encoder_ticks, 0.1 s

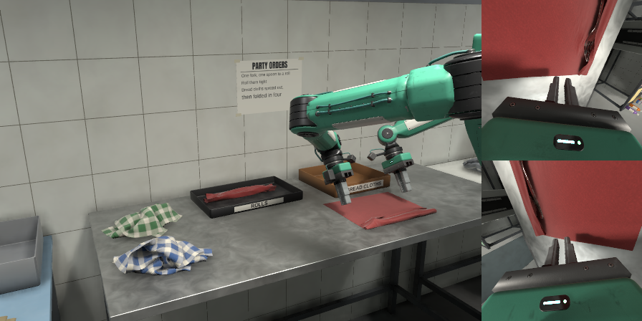R joints 77 28 -107 77 109 -84 -40, 532 -157 54, -53 4 -85, 85 -6 -53, 12. L joints 76 19 -106 69 108 -88 -47, 557 110 54, -51 4 -86, -86 7 51, 12. Torso joints 781. Base. Camera -411 1031 567, 85 -46 -27, -48 -88 -3
2920,2364,830,2927,3290,1089,1593,12,2918,2262,836,2834,3272,1051,1516,12,781,0,0,2048

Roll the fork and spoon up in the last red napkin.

2937,2374,823,2955,3227,1147,1619,12,2940,2270,819,2864,3228,1121,1537,12,781,0,0,2048
